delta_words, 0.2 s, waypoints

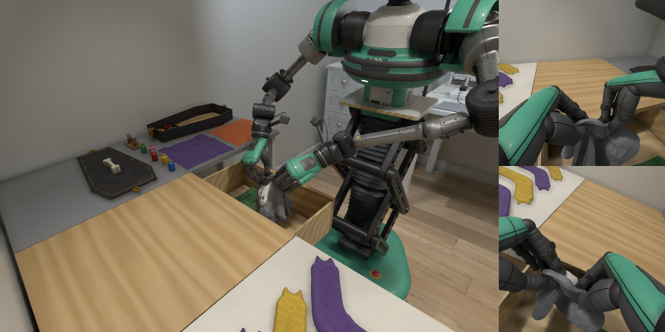R 28 501 775, 31 94 -14, -72 14 -68, 0, tips 14 35 126, 20 50 125, 4 51 125, -12 47 121, -28 49 109. L 64 477 739, -56 74 36, 70 19 69, 3, tips 15 -36 126, 21 -53 127, 4 -53 126, -12 -47 122, -27 -48 110. Base. Camera 1330, -2 50 87, 100 5 0

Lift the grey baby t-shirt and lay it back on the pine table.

R away 1 tipnear 1 tipright 1t502518494i501491497m500496498r500500500l500501500 L up 1 tipaway 0 close 3t502473489i499516494m501509496r500500500l500500500
